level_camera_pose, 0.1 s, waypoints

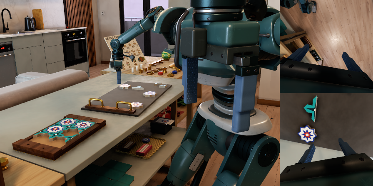R -131 400 1591, 0 100 0, 7 0 -100, 78. L 100 140 382, 0 100 0, 36 0 -93, 110. Base. Camera 479, -1 29 96, 100 3 0
R467600648500600500507500400078 L525535346500600500536500407110 B500500500

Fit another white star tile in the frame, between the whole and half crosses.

R472602659500600501504501400078
